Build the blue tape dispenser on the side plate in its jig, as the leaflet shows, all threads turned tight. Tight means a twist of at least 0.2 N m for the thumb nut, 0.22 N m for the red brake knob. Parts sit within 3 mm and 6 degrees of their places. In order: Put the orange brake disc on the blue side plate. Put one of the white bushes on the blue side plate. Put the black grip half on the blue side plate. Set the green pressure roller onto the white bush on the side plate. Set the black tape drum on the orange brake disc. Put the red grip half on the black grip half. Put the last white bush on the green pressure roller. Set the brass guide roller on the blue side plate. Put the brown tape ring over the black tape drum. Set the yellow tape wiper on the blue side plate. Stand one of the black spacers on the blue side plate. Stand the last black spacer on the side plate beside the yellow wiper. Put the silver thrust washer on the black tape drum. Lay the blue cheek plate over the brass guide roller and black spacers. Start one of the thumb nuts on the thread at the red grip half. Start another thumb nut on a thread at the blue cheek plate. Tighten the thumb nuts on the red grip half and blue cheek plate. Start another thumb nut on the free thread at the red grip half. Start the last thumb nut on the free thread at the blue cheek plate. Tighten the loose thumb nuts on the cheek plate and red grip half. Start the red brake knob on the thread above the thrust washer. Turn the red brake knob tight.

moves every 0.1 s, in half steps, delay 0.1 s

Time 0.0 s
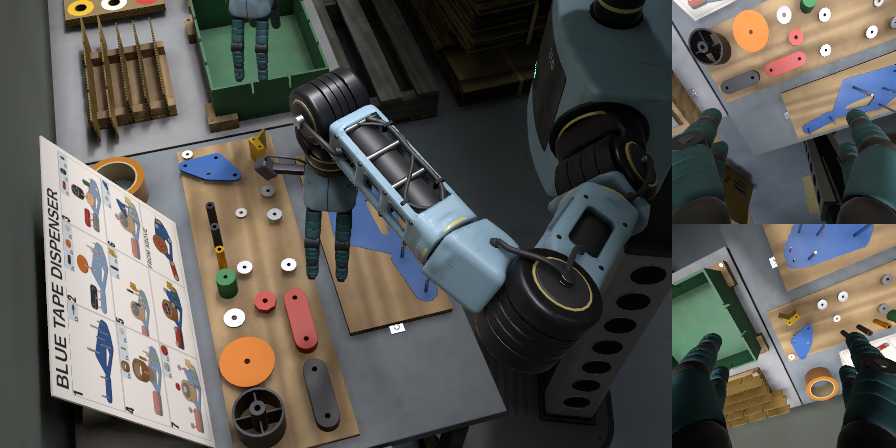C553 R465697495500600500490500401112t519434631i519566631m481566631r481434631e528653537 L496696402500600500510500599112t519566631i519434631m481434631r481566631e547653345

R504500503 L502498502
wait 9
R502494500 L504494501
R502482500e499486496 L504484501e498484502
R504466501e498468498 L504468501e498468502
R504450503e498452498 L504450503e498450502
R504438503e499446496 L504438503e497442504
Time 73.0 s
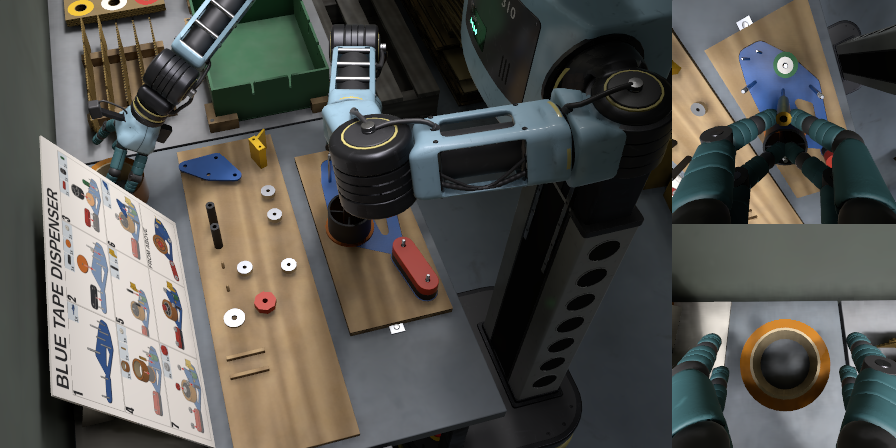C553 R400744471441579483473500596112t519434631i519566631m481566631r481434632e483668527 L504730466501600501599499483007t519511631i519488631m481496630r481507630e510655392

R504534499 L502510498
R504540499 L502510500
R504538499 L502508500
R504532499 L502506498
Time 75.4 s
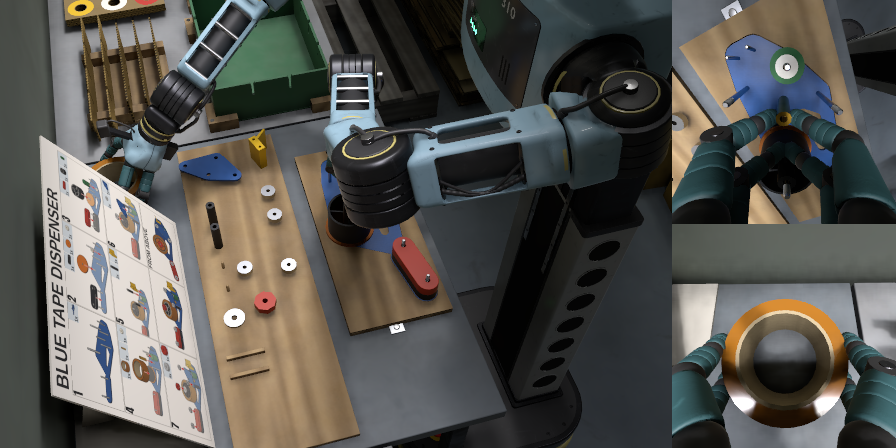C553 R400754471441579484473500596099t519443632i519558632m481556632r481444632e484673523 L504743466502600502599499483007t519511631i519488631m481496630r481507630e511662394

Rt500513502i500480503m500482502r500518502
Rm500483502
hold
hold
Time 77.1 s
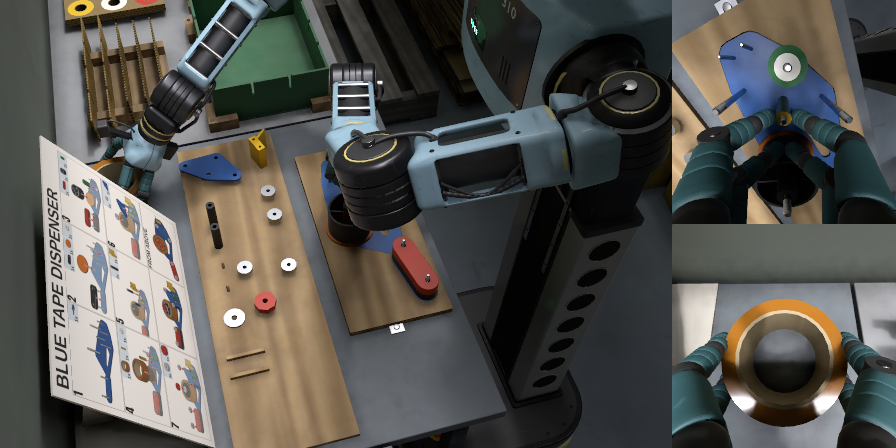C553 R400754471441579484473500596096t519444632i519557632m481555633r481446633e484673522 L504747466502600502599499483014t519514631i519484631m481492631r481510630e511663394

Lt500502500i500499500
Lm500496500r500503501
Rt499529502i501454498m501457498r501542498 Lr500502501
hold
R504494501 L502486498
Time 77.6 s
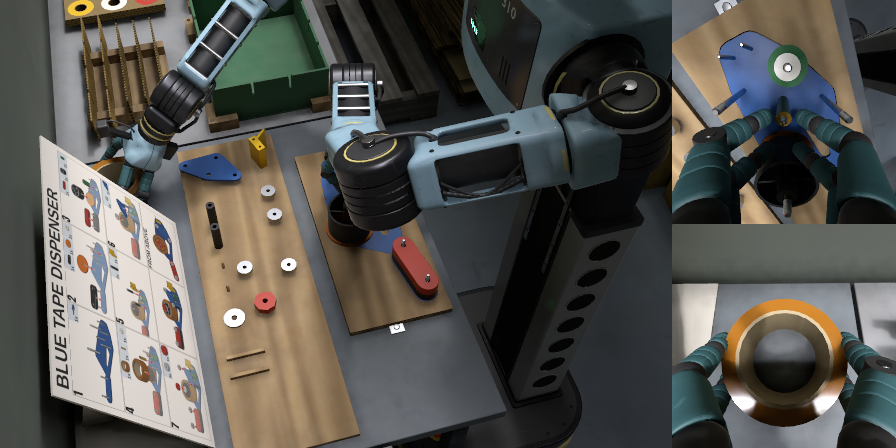C553 R400754471441579484473500596096t519444632i519557632m481555633r481446633e484673522 L504747466502600502599499483019t519518631i519482631m481483631r481517631e511664395

R504484501 L502464498m500499500
R502466498 L494442487500482500500
R503442496 L479430468500452500500
R502416498 L457434440500424500500
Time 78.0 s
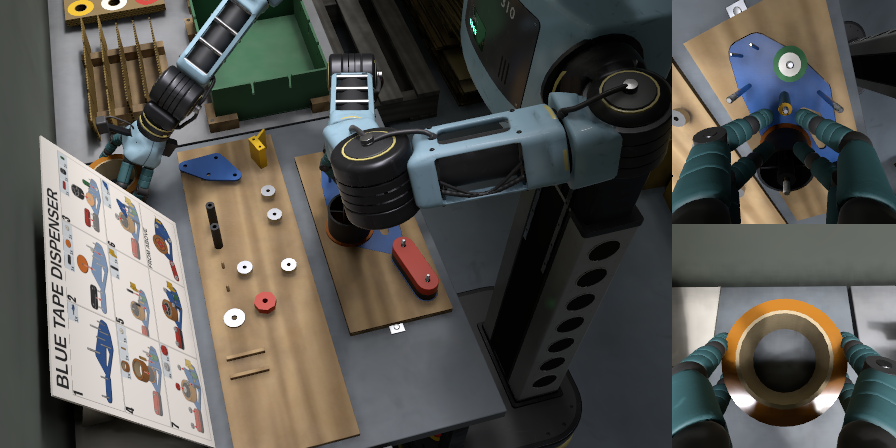C553 R400751471441579484473500596096t519444632i519557632m481555633r481446633e484672524 L503740465502600502599499489019t519518631i519482631m481482631r481517631e511661393

R504390499 L439446415498406500500
R521376495500502500500 L425460399498398500500
R555376489500508500500 L418472390498398500500
R594392481500512500500e506454552 L417480387498398500500
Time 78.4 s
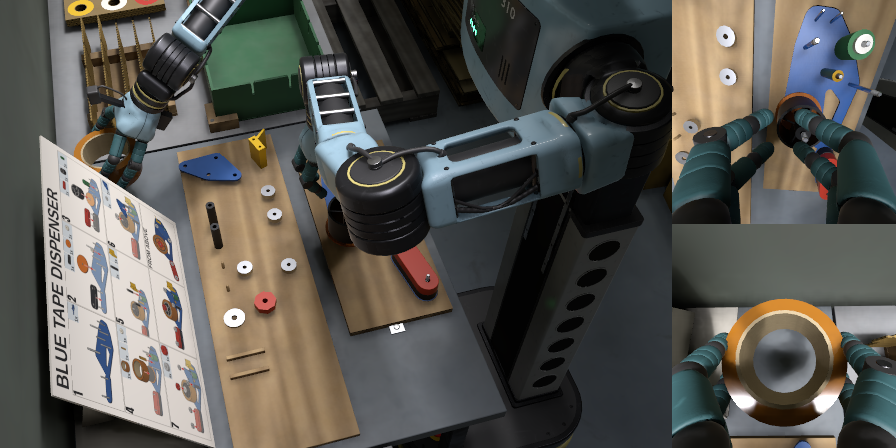C553 R402733470441579484474500597096t519444632i519557632m481555633r481446633e483664531 L492731451501600502590499543019t519518631i519482631m481482631r481517631e512656381

R628416474500514500500e507464542 L417488387498398500500
R646440471500514500500 L420492392496400499500
R657458470500514498500 L423496397496402499500
R659470469500514498500 L433500410498408500500
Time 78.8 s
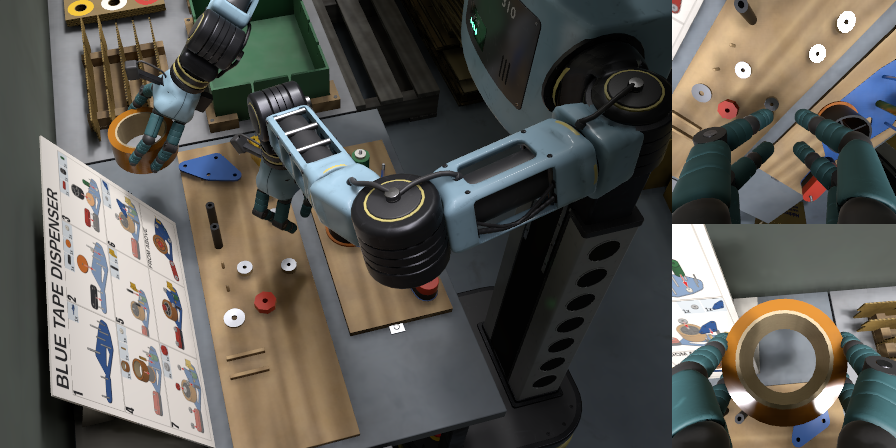C553 R423719466439578489482500598096t519444632i519557632m481555633r481446633e485657541 L477729432500600501549499587019t519517631i519482631m481482631r481517631e516654369

R661478469500514498500t499529501i501453498m501457498r501541498 L449504427498416500500
R663486467500514500500 L465506452498434502500
R663490467500514500500 L484504475498462502500
R663494467502512498500e482526434
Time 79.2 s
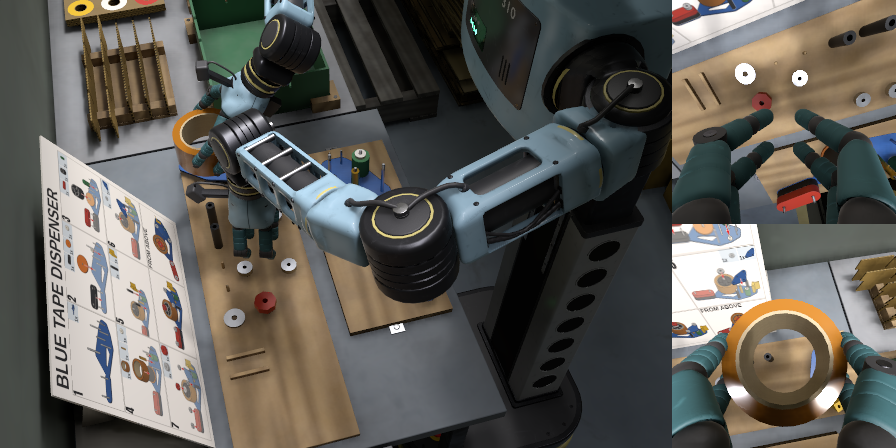C553 R451715461438578494490501600096t519444632i519557632m481555633r481446633e485659540 L468730420501600501503499600019t519517631i519482631m481482631r481517631e518655365

R663498467500512498500e476510411
R665504468500514498500e470492384
R663510467500514498500e474478356
R659522469502514498500e488480336
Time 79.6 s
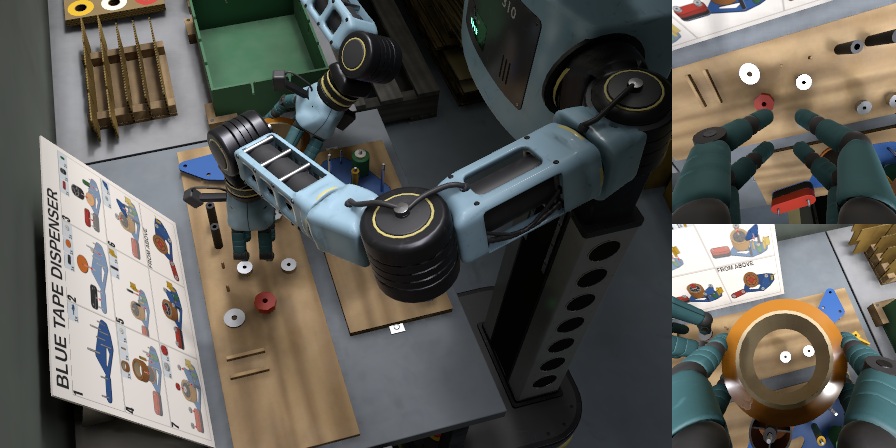C553 R479715455438579498498501600096t519444632i519557632m481555633r481446633e481661527 L467730420500600500500500600019t519517631i519482631m481482631r481517631e518655365

R650540472502516498500e506482327 L502498498
R621564479502514500500e522484339
R573588489502510500500e525486380
R531592497e519498432
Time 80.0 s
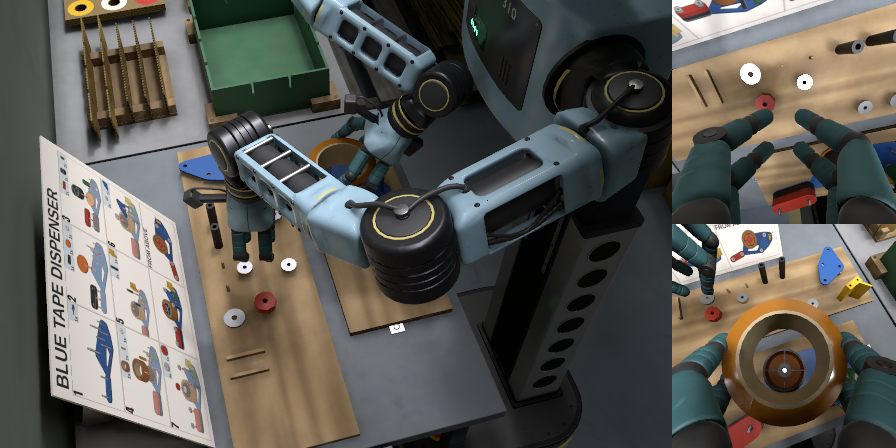C553 R502723450438578504507500600096t519444632i519557632m481555633r481446633e480658498 L467730419500600500500500600019t519517631i519482631m481482631r481517631e518655365

R508572503e511508471
R501544504
hold
hold
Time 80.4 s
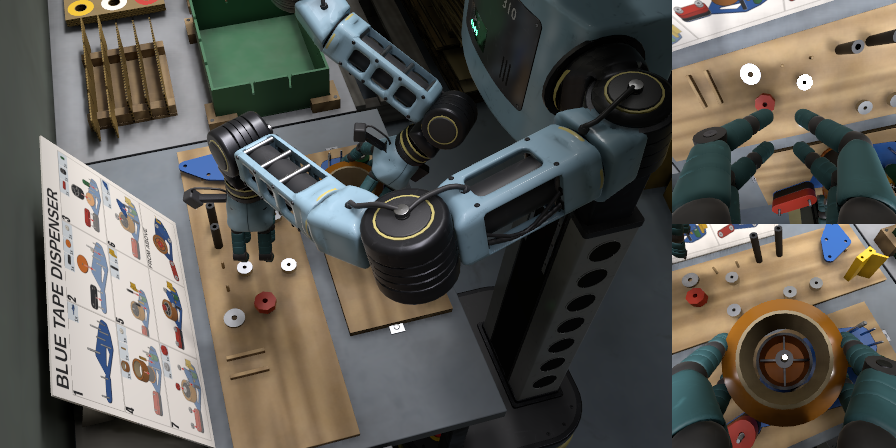C553 R504735450438578505508500600096t519444632i519557632m481555633r481446633e483659489 L467730420500600500500500600019t519517631i519482631m481482631r481517631e518655365

Rt499530501i501453498m501457498r501540498
hold
hold
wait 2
R502500502 L501500504
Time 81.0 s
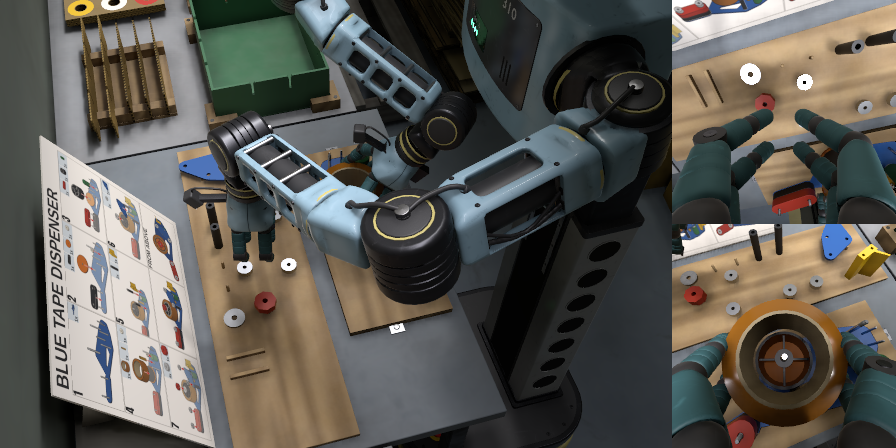C553 R504736450439579505508500600096t518444632i519557632m481555633r481446633e483659489 L467730420500600500500500600019t519517631i519482631m481482631r481517631e518655365

hold
hold
L502498502
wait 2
R500502500
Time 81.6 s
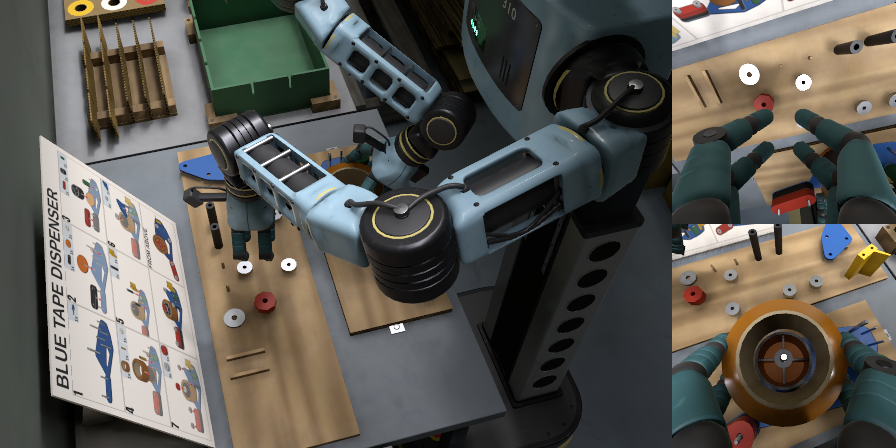C553 R504736450439579505508500600096t518444632i519557632m481555633r481446633e483659489 L467730420500600500500500600019t519517631i519482631m481482631r481517631e518655366

R500504498
R500508498
R502508500
R502508500
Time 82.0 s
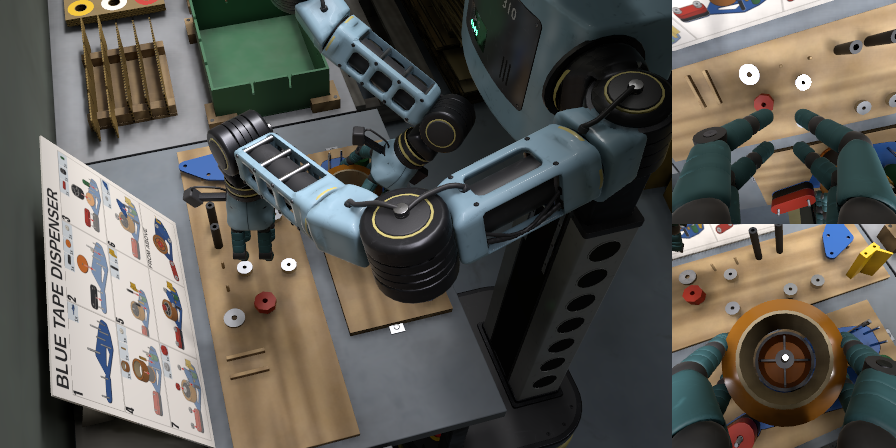C553 R504737450439579505508500600096t518444632i519557632m481555633r481446633e484660489 L467730420500600500500500600019t519517631i519482631m481482631r481517631e518655366

R502508502
R502508502
R502508502
hold
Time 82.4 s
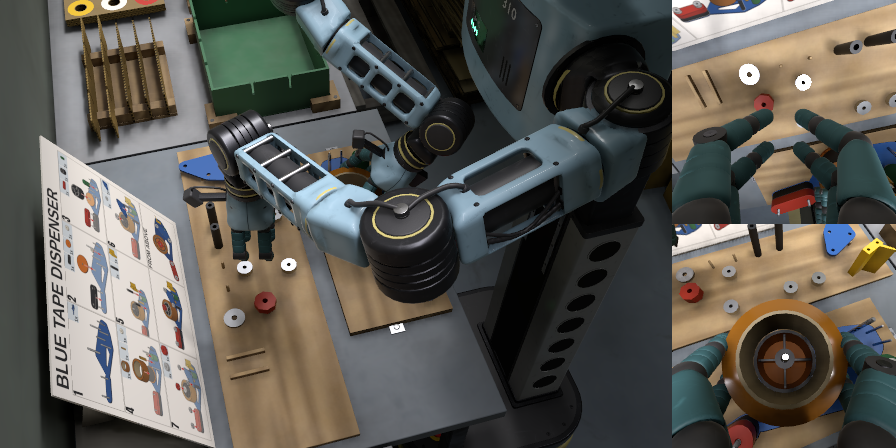C553 R504739450439579505508500600096t518444632i519557632m481555633r481446633e484661489 L467730420500600500500500600019t519517631i519482631m481482631r481517631e518655366

hold
hold
R502508500
R502518500
R502532500
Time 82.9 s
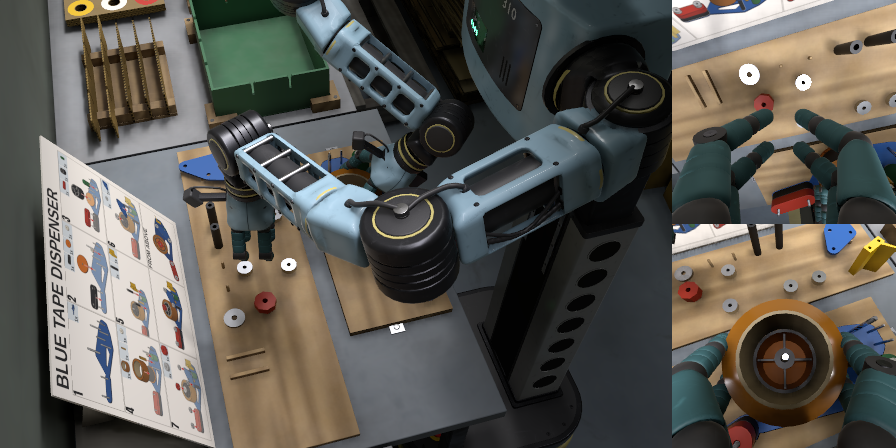C553 R503740450439579505508500600096t518444632i519557632m481555633r481446633e484661488 L467730420500600500500500600019t519517631i519482631m481482631r481517631e518655366

R504540501
R504542503
R504536503i501452497m501458498r501539498
R502526502
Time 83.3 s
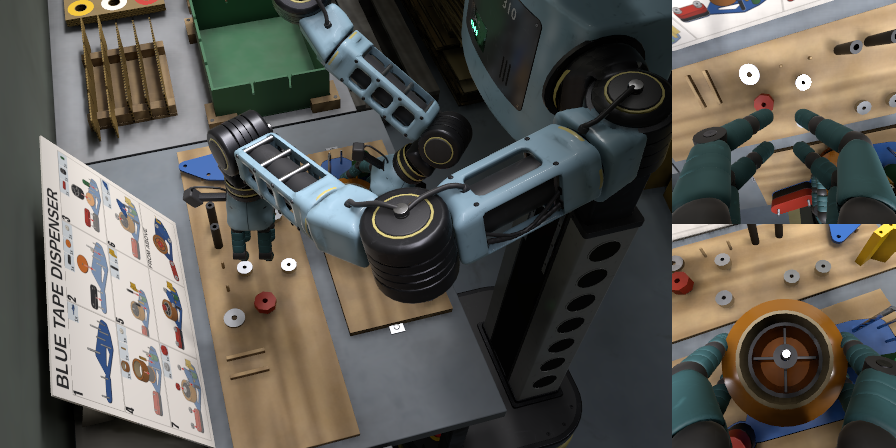C553 R504746450438579505508500600096t518444632i519557632m481555633r481446633e486665487 L467730420500600500500500600019t519517631i519482631m481482631r481517631e518655366

R502516500
hold
hold
R502500500
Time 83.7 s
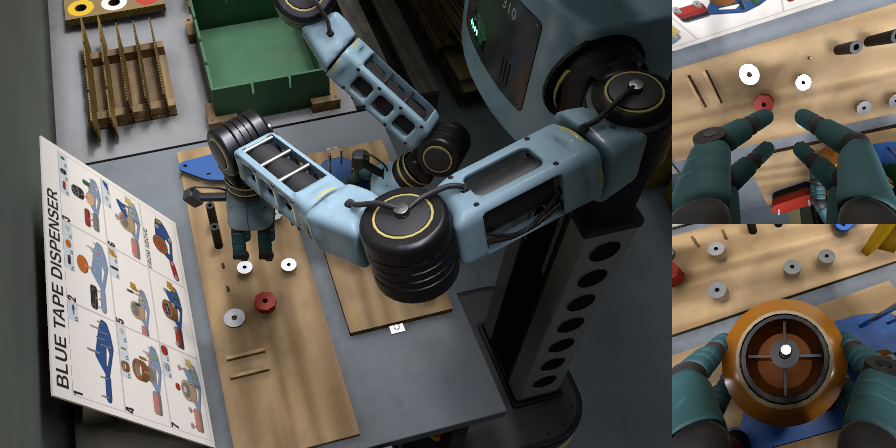C553 R504750450438579505508500600096t518444632i519557632m481555633r481446633e486667487 L467730420500600500500500600019t519517631i519482631m481482631r481517631e518655366

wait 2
R502500502t500515502i500476502m500478502r500520501
Rt499500500i500499500m500499500r500499500
Rt500498500i500502500m500502500r500498500
Rt500497500i500504500m500504500r500497500
Ri500502501r500498501
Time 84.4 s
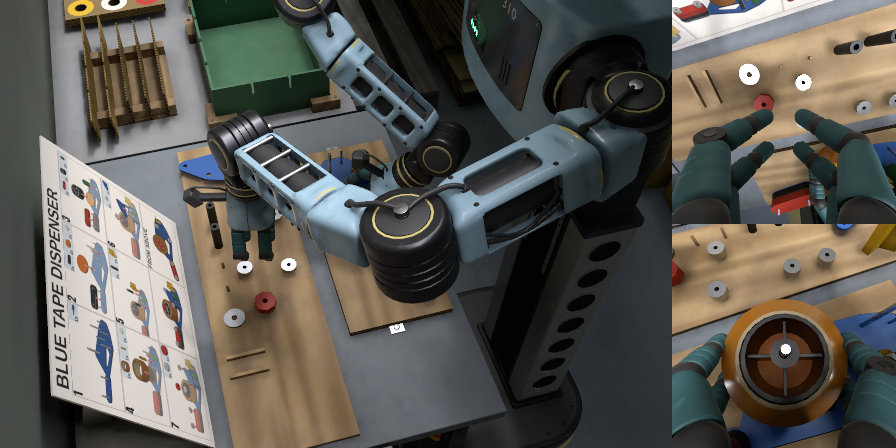C553 R504750450439579505508500600102t518441631i519559631m481557632r481443632e486667487 L467730420500600500500500600019t519517631i519482631m481482631r481517631e518655366

hold
Rm500500501r500501501
Rr500501500
Rm500499500
hold
R502496500
R502488500
R502474500
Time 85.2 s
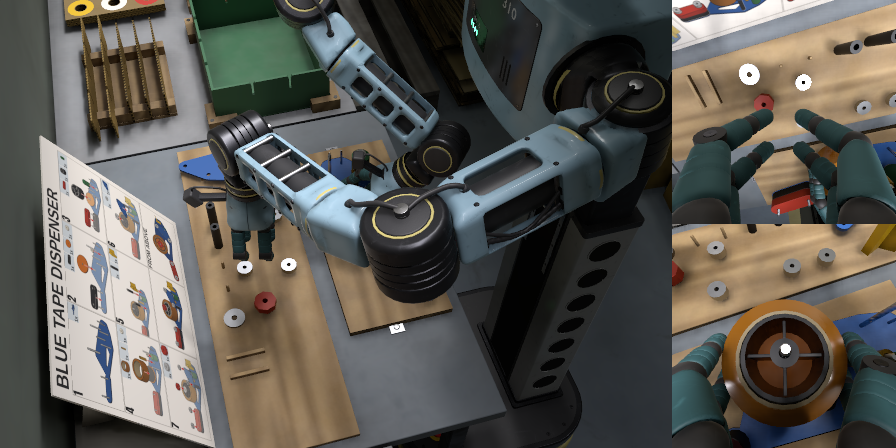C553 R504750450439579505508500600105t519440631i519561632m481559633r481442633e486667487 L467730420500600500500500600019t519517631i519482631m481482631r481517631e518655366

R502456502t500499501
R502446502m500501500r500499500
R500444502t500498500i500501499m500502499r500497499
R500456502m500503499r500496498
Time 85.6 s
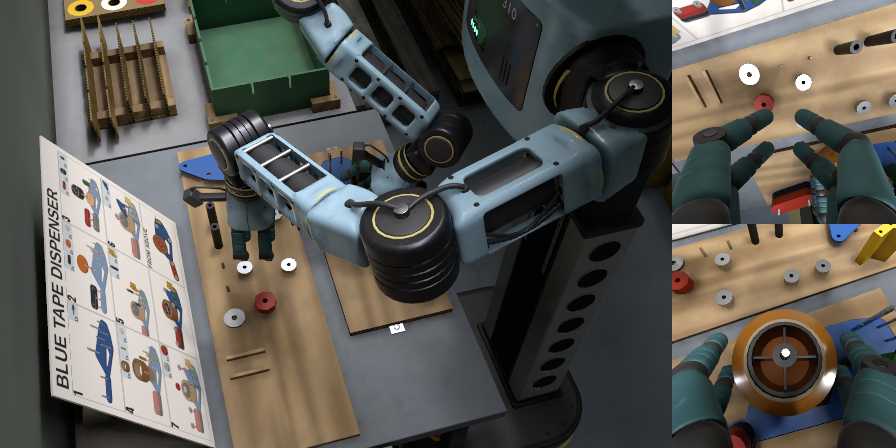C553 R504744450439579505508500600106t519439632i519561632m481559633r481442633e485663488 L467730420500600500500500600019t519517631i519482631m481482631r481517631e518655366

R500474500i500502499m500503499r500496498
R502490500t500499499r500497499
Rm500502499
hold
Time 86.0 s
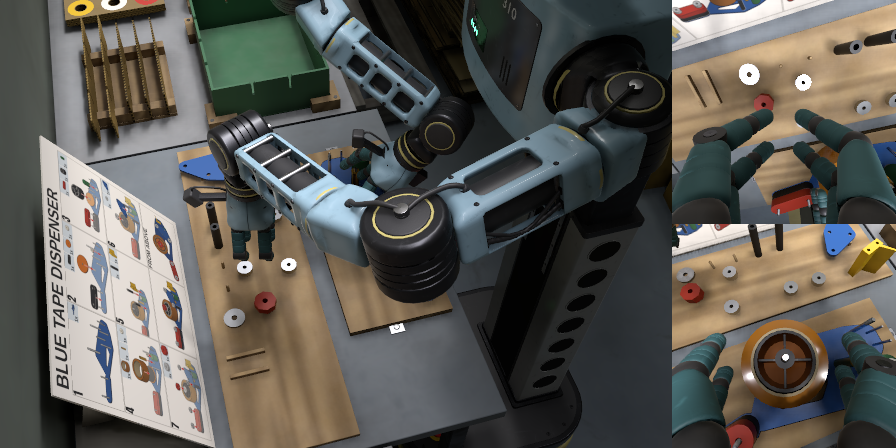C553 R504738450439579505508500600108t519438632i519562631m481562632r481438631e484660489 L467730420500600500500500600019t519517631i519482631m481482631r481517631e518655366

hold
R502488502t500512500i500489500m500489500r500511500
R499476504500498498500m500488500
R490468513500492488500t500511500i500490500m500488500r500511500
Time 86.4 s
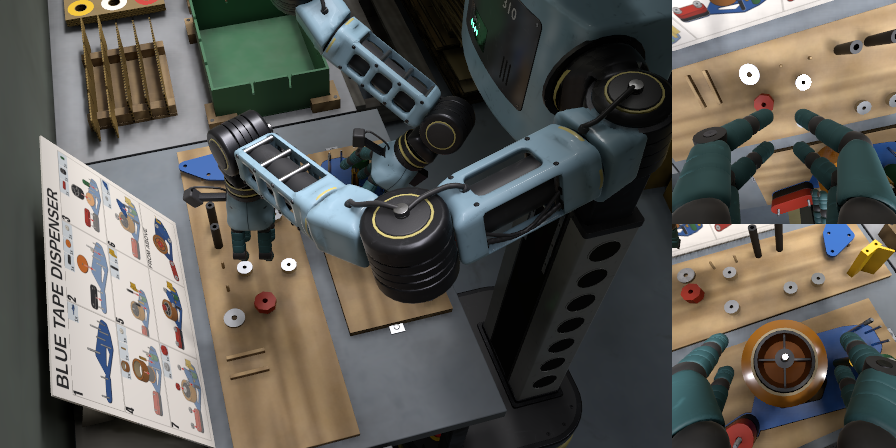C553 R504737450439579505508500600098t519444631i519558632m481558631r481442632e484660489 L467730420500600500500500600019t519517631i519482631m481482631r481517631e518655366

R478468523500484476500t500511499i500490499m500489499r500510499
R466470537499478467500t500512500i500490500m500489500r500510500
R456476550500476464500t500512500i500489500m500488500r500511500
R446482558502474462500t500512500i500489500m500488500r500512500
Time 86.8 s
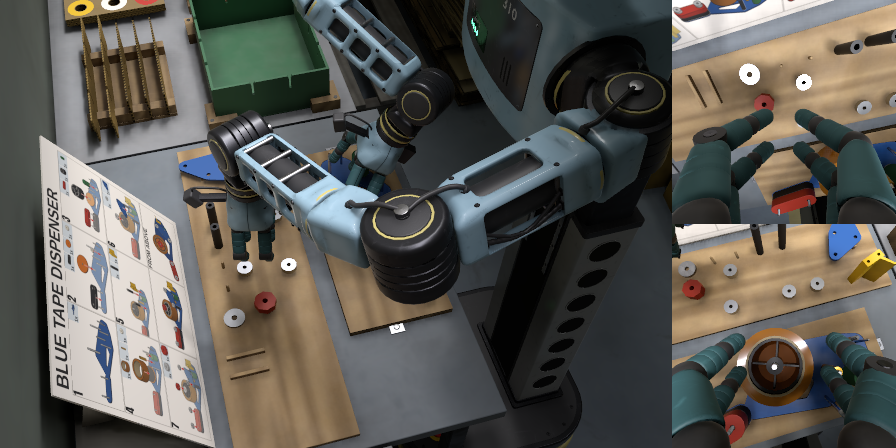C553 R500732454450587500498499600071t519458631i519545631m481544631r481455631e479652500 L467730420500600500500500600019t519517631i519482631m481482631r481517631e518655366

R442488561504474462500t500505500i500489500m500488500r500511500
R439492563504474462500t500505500i500490500m500495500r500510500
R439494563506474462500t500504500i500495500m500495500r500505500
R437498565508474463500t500501500m500498500r500501500e536486617
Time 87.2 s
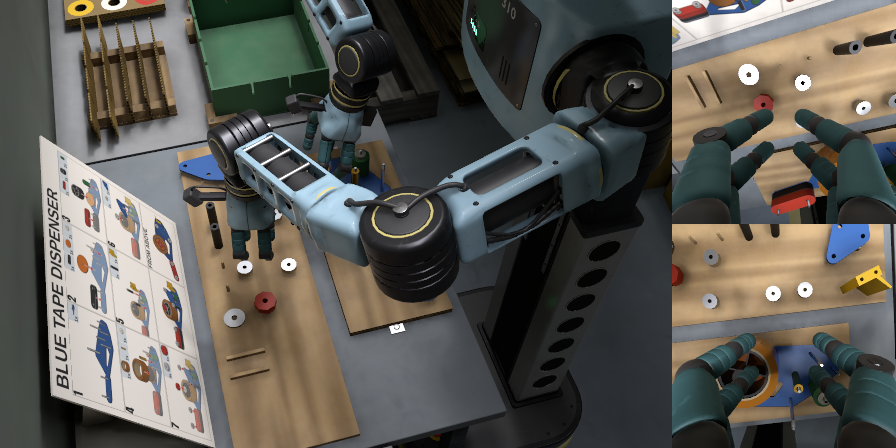C553 R490731465472596496482499598050t519467631i519534632m481533631r481467631e479641526 L467730420500600500500500600019t519517631i519482631m481482631r481517631e518655366

R435500563510474463500t500508499i500488498m500486498r500512498e535506597
R435506564512474463500t500501500i500498500m500499500r500502500e529522570
R437508565514472464500m500501500
R439512563514472464500
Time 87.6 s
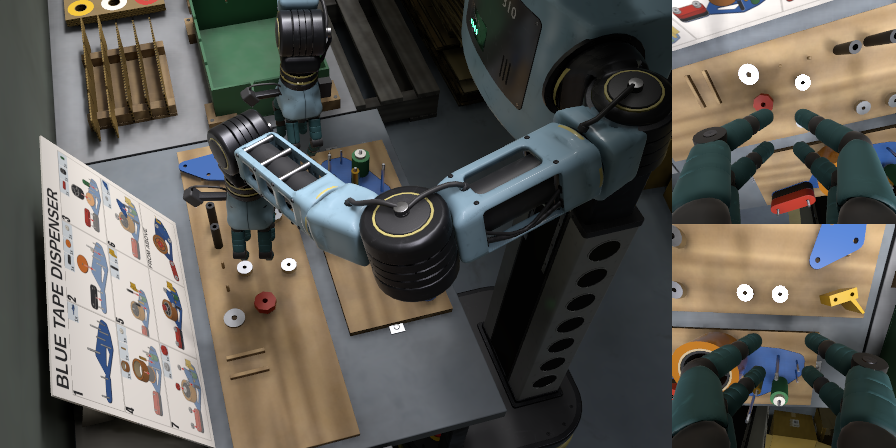C553 R479731476495600499467500594040t519471631i519528631m481527631r481473631e485640544 L467730420500600500500500600019t519517631i519482631m481482631r481517631e518655366

R442518560516472466500i500502500r500498500
R447522552517474468500
R454526545517476470500
R464528535514478474500
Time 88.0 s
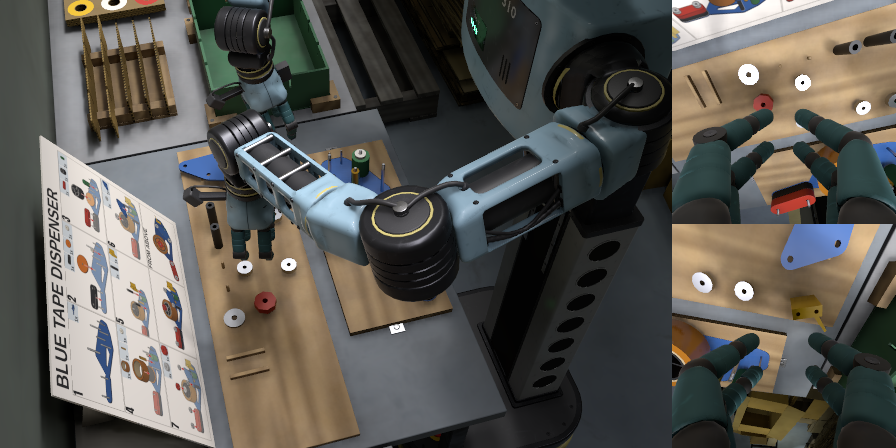C553 R469735487516598509452500588044t519470631i519530631m481530631r481470631e486643545 L467730420500600500500500600019t519517631i519482631m481482631r481517631e518655366

R474528526513482480500
R485526516510486485500
R495522507508490491500
R500514502505494495500
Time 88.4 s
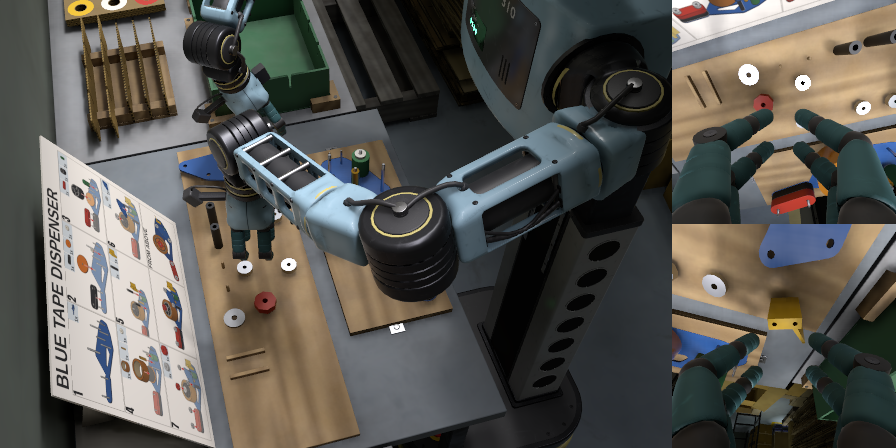C553 R464739492527595518444501583045t519470631i519531631m481530631r481470631e483647539 L467730420500600500500500600019t519517631i519482631m481482631r481517631e518655366

hold
hold
hold
R502504500
R504512501
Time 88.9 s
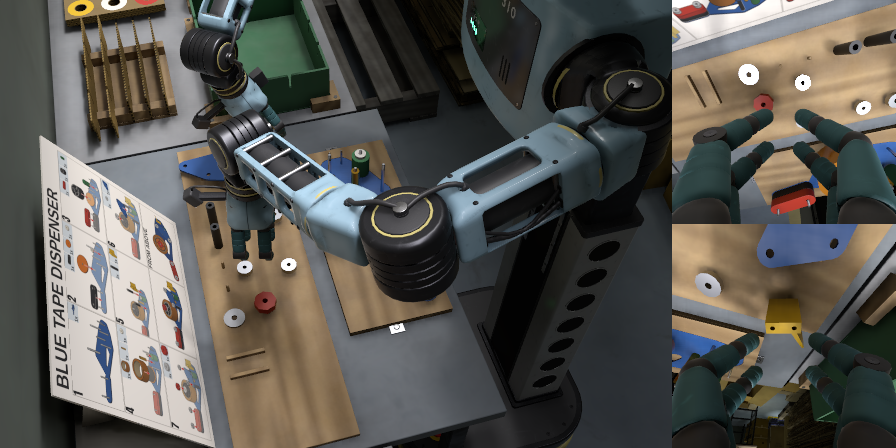C553 R464741492528594520442501581045t519470631i519531631m481530631r481470631e482648537 L467730420500600500500500600019t519517631i519482631m481482631r481517631e518655366

R504520501
R504524499
R502522498
R502516498
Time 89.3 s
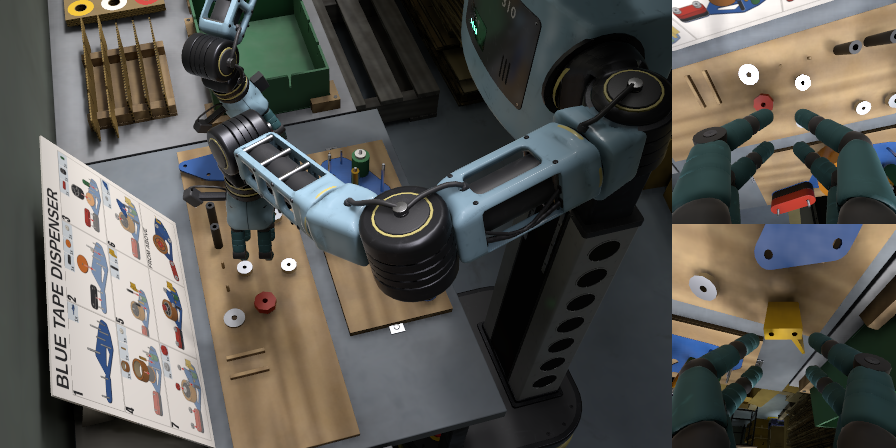C553 R464744492529594520442500582045t519470631i519531631m481530631r481470631e482650536 L467730420500600500500500600019t519517631i519482631m481482631r481517631e518655366

hold
hold
hold
hold
hold
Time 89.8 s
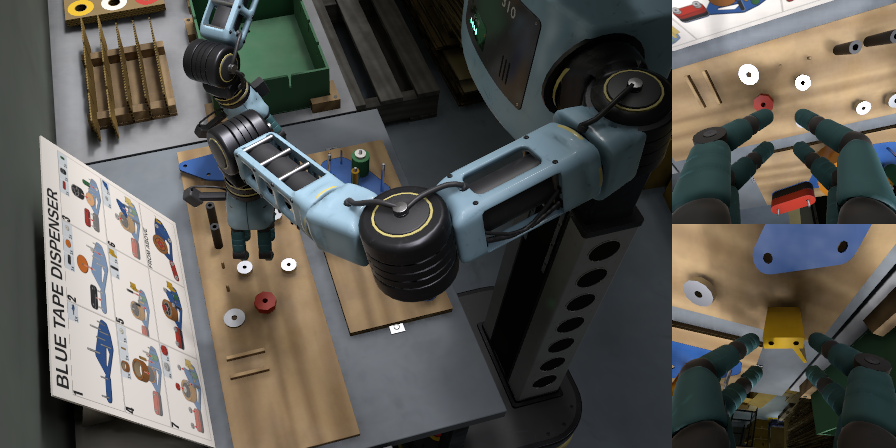C553 R464746492528594520442500581045t519470631i519531631m481530631r481470631e482651535 L467730420500600500500500600019t519517631i519482631m481482631r481517631e518655366

hold
R502498498
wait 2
Rt500512500i500488500m500488500r500512500
hold
Rt500512500i500487500m500488500r500512500
Rt500502499i500495498m500498499r500503499
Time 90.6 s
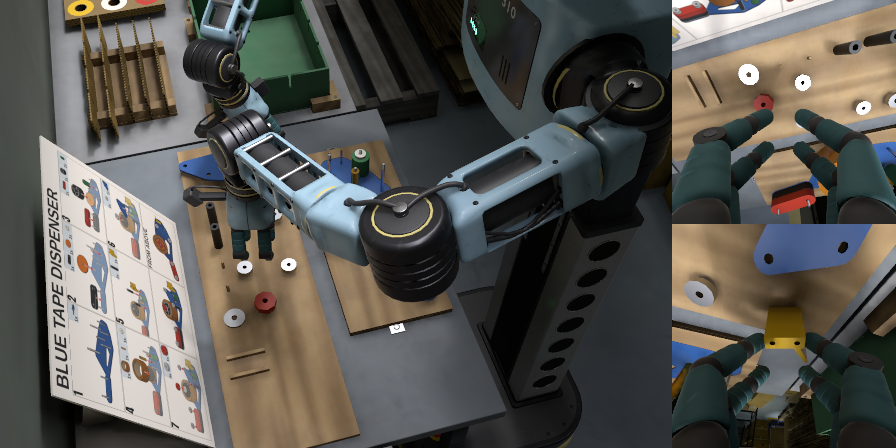C553 R464746492528594520442500581032t519477632i519525632m481521631r481479631e482651535 L467730420500600500500500600019t519517631i519482631m481482631r481517631e518655366

Rt500507496i500484494m500491496r500509495
Rt500513494i500475490m500484492r500517492
Rt500515494i500476490m500483492r500517492
Rt500518494i500474490m500487494r500513494
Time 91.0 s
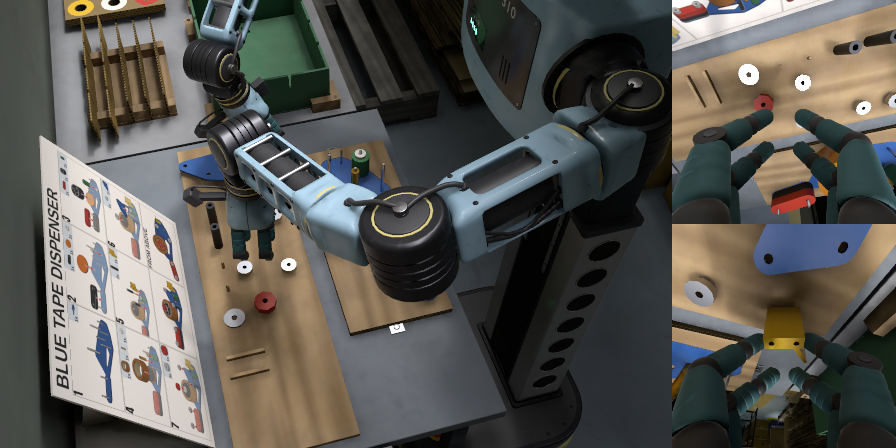C553 R464746492528594520442500581030t519477630i519523631m481509626r481492626e482651535 L467730420500600500500500600019t519517631i519482631m481482631r481517631e518655366

Rm500493498r500507498
Rr500506498
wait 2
R502488500 L497502506t500503500i500497500m500497500r500503500
R506478499500496502500 L492508515
R525464498500470502500 L481514527
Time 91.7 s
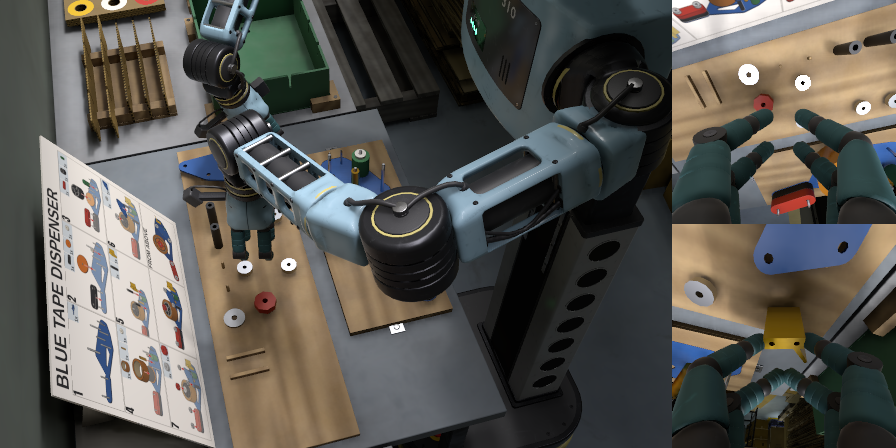C553 R464746492528594520442500581030t519477630i519523631m481506626r481494626e482651535 L467730420500600500500500600020t519518631i519482631m481482631r481518631e518655366

R549454498500440500500e499464504 L476520539
R576448496500414500500 L465526551
R596446495502400500500 L460532558
R610450495502394498500e503476507 L458532562
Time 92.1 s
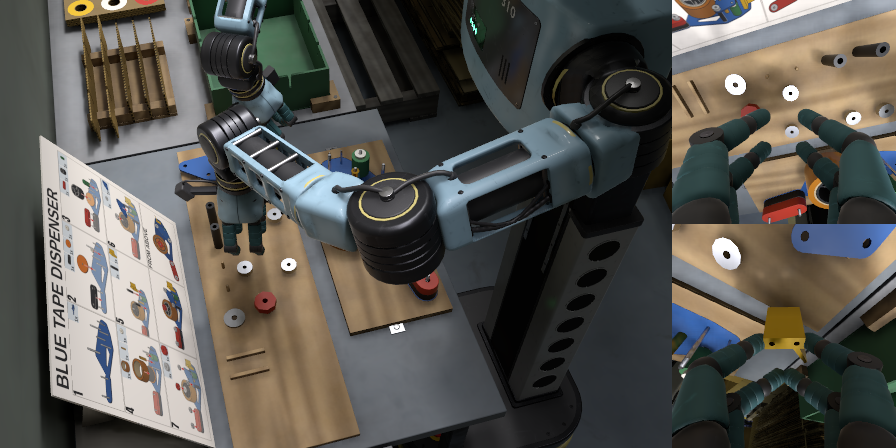C553 R471739492521594526421500561030t519477630i519523631m481506626r481494626e482645537 L462733427501600500500500600025t519520631i519480631m481479631r481520631e514657374

R612456496502392498500e502490502 L460532560
R602470496500396498500e499494496 L465526551
R584486495500404498500e493494481 L471522542
R555508497500434498500 L479516529
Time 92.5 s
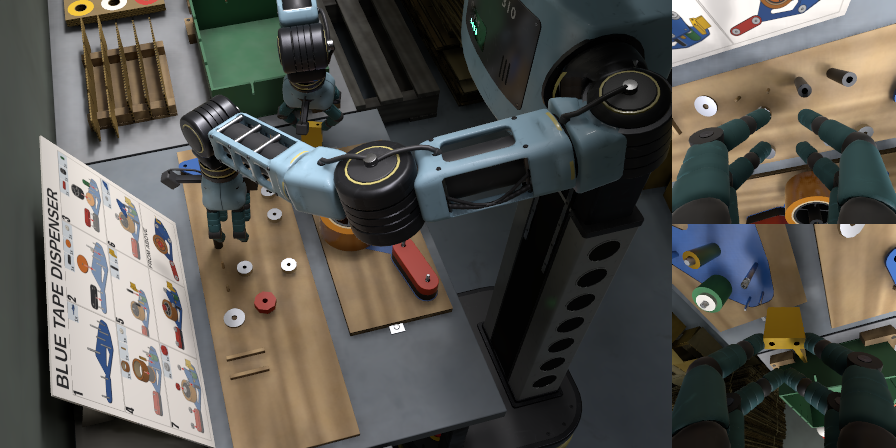C553 R488731491500594534400499502030t519477630i519523631m481506626r481494626e483641538 L455739437501600500500500600025t519520631i519480631m481479631r481520631e511662390

R529522497 L484512522
R511520498
hold
R502502500500500500500
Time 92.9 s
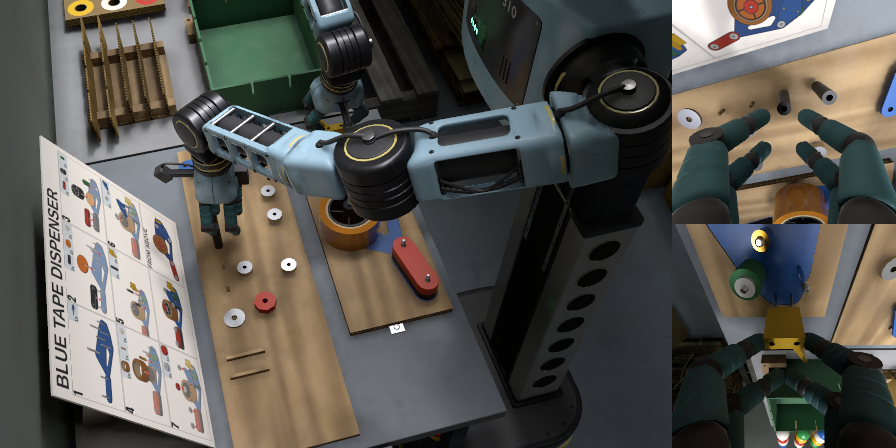C553 R495734491491594533404500473030t519477630i519523631m481506626r481494626e481642535 L452742441501600500500500600025t519520631i519480631m481479631r481520631e511664399

hold
L504498499
hold
R502500498
